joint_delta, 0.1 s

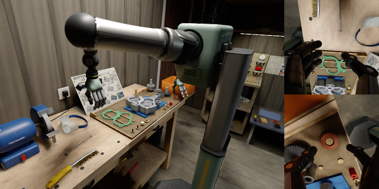R joints 85 83 -122 115 -57 -15 -42, 335 -438 68, 0 0 -100, -94 34 0, 65, tips 0 -42 145, 23 101 131, 0 41 147, -23 99 132. L joints 112 66 -121 114 -77 4 -44, 451 370 232, -1 0 -100, 100 -1 -1, 42, tips 0 31 144, 23 -30 146, 0 -29 146, -23 -29 146. Torso joints 921. Base. Camera -198 833 632, 54 -74 -40, -80 -60 4

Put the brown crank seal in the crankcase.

R495495498494507500498501t500500500i500502498m500500500r500504496 L500500500500500500500501t500501500i500500500m500500500r500500500 B500500500
